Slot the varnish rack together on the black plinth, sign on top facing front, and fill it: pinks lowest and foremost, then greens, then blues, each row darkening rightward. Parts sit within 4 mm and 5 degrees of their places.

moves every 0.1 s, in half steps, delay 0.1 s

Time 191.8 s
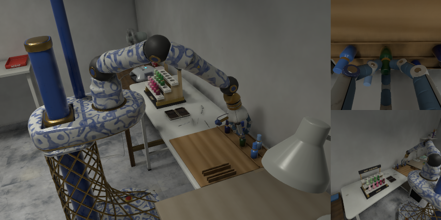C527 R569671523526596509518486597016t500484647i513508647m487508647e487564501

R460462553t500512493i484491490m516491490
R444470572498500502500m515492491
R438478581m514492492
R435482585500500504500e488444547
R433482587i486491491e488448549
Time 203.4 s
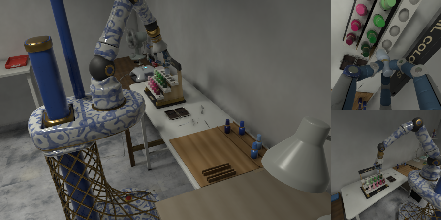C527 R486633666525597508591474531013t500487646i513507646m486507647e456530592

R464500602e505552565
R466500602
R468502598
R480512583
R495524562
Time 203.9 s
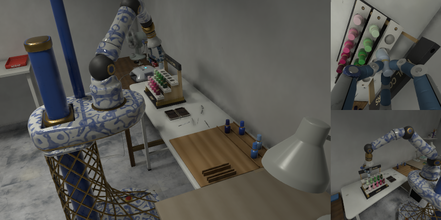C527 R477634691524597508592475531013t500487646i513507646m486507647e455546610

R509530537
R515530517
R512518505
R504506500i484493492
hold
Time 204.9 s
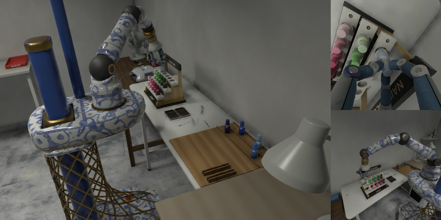C527 R479642697527596508591472531013t500487646i513508646m486507647e454553615

R500514500
R500512500
hold
R500502498
hold
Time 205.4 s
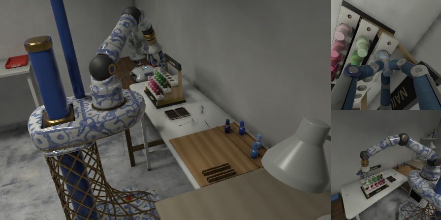C527 R479645696527596508591472531013t500487646i513508646m486507647e454554616

hold
R500502500t500509496i487495494m514493493
R500504500t500503499i496498498m505497498
Rt500499500i501500500m499500500
Rt500499500i501501500m499500500
R502504500t500498500i501501500m499501500
R500500500t500498500i502501500m498501500
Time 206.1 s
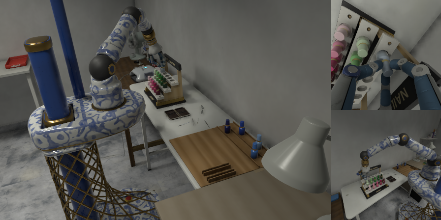C527 R479646697527596508591472531017t500485647i515509647m484508647e454555616

R492484497t500493500i505503500m495503500
R485464491t500490500i507504500m493504500
R484448469t500492500i505503500m495503500
R490446443
R510464417
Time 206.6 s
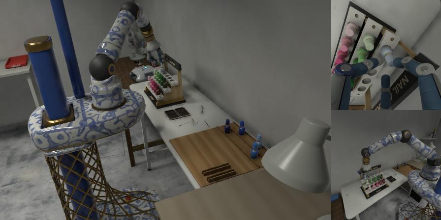C527 R476636690527596509591472531034t500475647i521512647m478512647e453544610

R530486400e516434427
R540498393500500500500e518442425
R541500391
R539498391498500500500
R539500391
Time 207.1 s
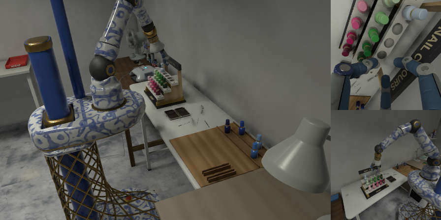C527 R486635662527596510590471531034t500475647i522512647m478512647e455528590

R542502393498500500500
R546502395
R550504398
R554508398
R560510402500500498500
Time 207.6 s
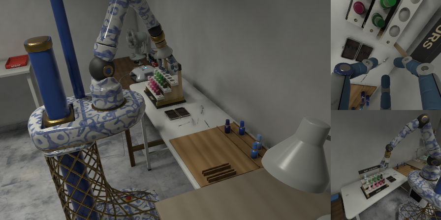C527 R498636634527596509590471532034t500475647i522512647m478512647e454521574

R564512405
R567516409
R571518411498502498500
R575520414
R577520416500500498500e545514459
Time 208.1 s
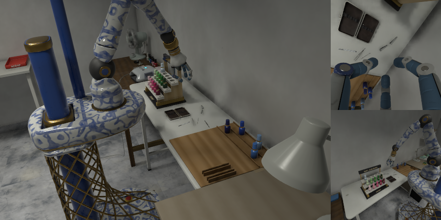C527 R517640610529595509590470531034t500475647i522512647m478512647e460520565

R577522416
R577522416500500498500
R573522415
R571522413500500496500
R571522411
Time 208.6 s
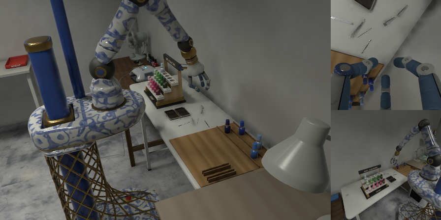C527 R537646587530595510590468531034t500475647i522512647m478512647e473526551

R569520411
R567522409500502498500
R565522409500502496500
R563522407
R562522404500500496500
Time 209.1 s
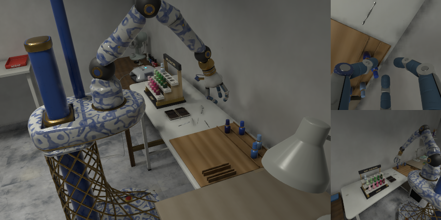C527 R555652563531594511589467531034t500475647i522512647m478512647e482535534

R562524404e524550424
R560524404
R558524402500500496500
R556522404
R554522404
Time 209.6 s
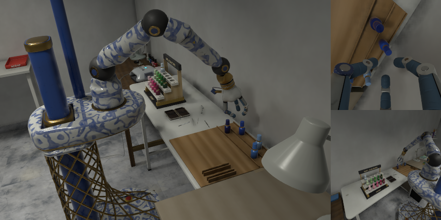C527 R572659538533594512588465531034t500475647i522512647m478512647e488550515

R552522404500502496500
R547522411
R540520427
R528524452500500498500
R514526473
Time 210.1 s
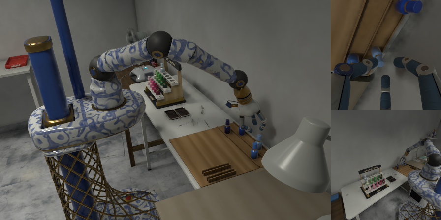C527 R583665517534593512588464530034t500475647i522512647m478512647e490566505

R505516488
hold
hold
R500500502
hold
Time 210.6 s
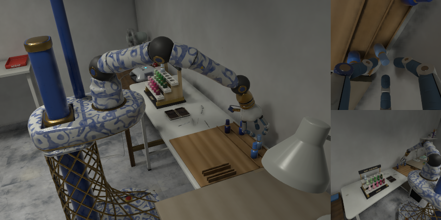C527 R584667516535593512588463530034t500475647i522512647m478512647e491568504

hold
R506516504t500505500i495497500m506497499
R512532507
R508536505t500505500
R502528500t500505500i495497500m505498500
R500516500t500505500i495497500m504498500
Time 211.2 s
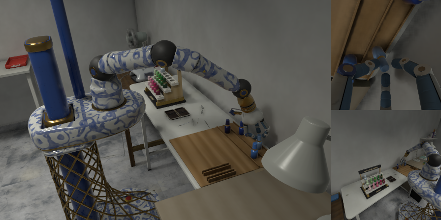C527 R585673517535593512588463530023t500480647i517510647m483509646e493573505

Rt500505500i495497500m504498500
Rt500500499i495497500m500499500
Rt500502499i497498498m503498498
R500498500t500506497i493496495m508495496
R500482500t500511496i489494493m513493493
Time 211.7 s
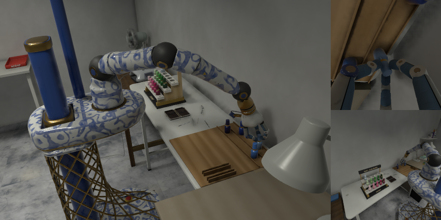C527 R585675517535593512588463530017t500483647i513507647m485508647e494574505

R498460504t500510496
R487440517e482452499
R473432536i489494494
R455442559t500510495i488494493m513493493
R442460580500500502500t500511494i486493492m514492492
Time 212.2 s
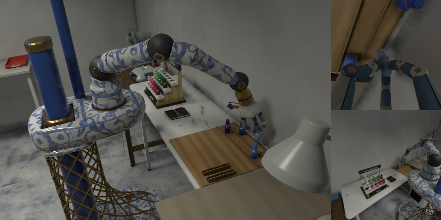C527 R582662522536593512588463530014t500485646i513507646m486508646e489559507

R437472589500500504500t500512494i485492491m516491491
R435474589
R433474589500498504500
R433474591500498504500
R435474591500500504500
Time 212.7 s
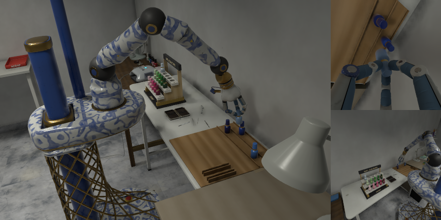C527 R564654545534593511588464531014t500485646i512507646m487508646e483540522

R435474589500500504500
R435474589500500504500
R435474589500500504500e470460556
R435474591500500504500
R435474589500498504500
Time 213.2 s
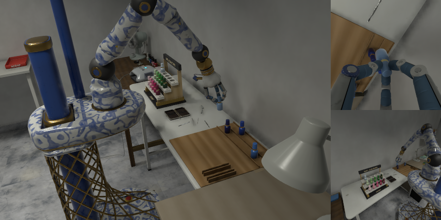C527 R546647568532594510589467530014t500485646i512507646m487508646e475528540

R435474589500498504500
R435474587500500504500
R433474589500500504500
R433474589
R435474589500500502500
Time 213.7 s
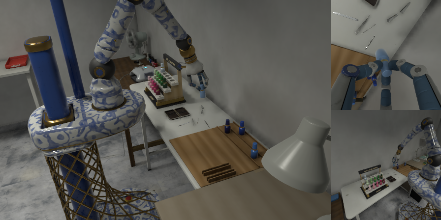C527 R528640592529595510590469531014t500485646i512507646m487508646e464520554

R435474589500500504500
R435474589
R437474589500500504500
R439476592e486500529
R441480594
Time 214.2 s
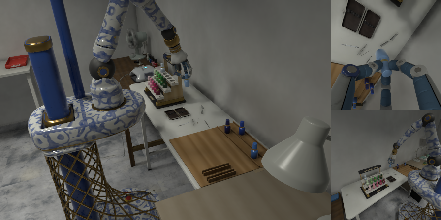C527 R511633616527596509591471531014t500485646i512507646m487508646e456518564

R444482596500498502500
R446484598500498504500
R450488600t500512494i485493492m515490491
R454492603
R458494605
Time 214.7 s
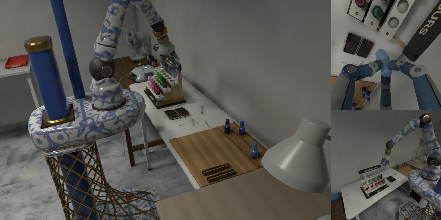C527 R496629642526596508591473532014t500485646i512507646m487508646e456522577

R460496605500500502500
R462498605
R464500606e511548567
R466500606
R468506600502500500500
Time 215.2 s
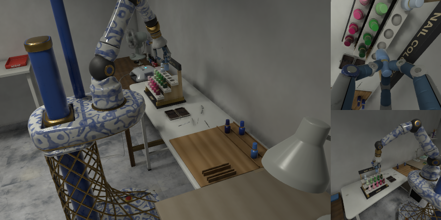C527 R485629670525597507591475532014t500485646i512507646m486508646e459534595

R478528581
R492548554
R502550526
R505540510
R504522500
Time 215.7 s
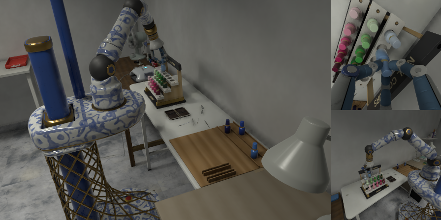C527 R482638686524597507591475532014t500485646i512507646m486508646e459546607

hold
hold
R500500498
R502502500
R504506500498500500500
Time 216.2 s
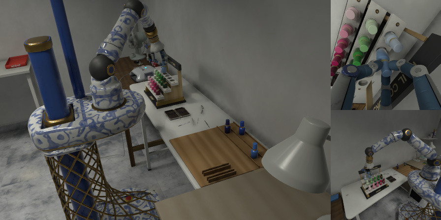C527 R482640686525597508591474532014t500485646i512507646m486508646e459546607

R506512500496500500500
R504516500
R502516502
R500514500500500498500
R500512500
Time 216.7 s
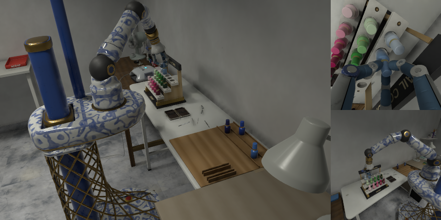C527 R483644687525597506591475532014t500485646i512507646m486508646e459549609

Rm516491491
hold
hold
hold
R500504500t500509495i489495494m512493493
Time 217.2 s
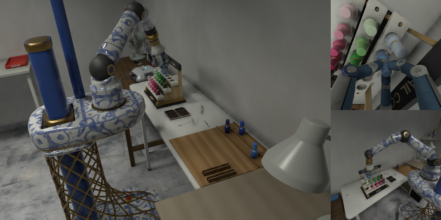C527 R483645687526597506591474532014t500485646i512507646m487508646e459549609

R500506498t500503498i496498498m504497498
Rt500499500i501500500m499500500
R500502500t500499500i501501500m499501500
Rt500498500i501501500m499501500
R500498500t500498500i502501500m498501500
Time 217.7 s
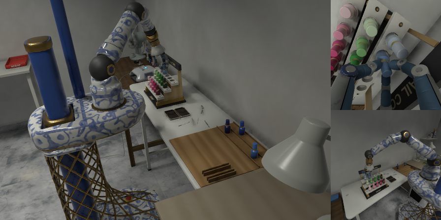C527 R483646687526596506591474532018t500483646i514508646m485509646e459549610

R492484497t500494500i506503500m495503500
R485466491t500493500i507504500m494503500
R484450471
R492444447
R510462421
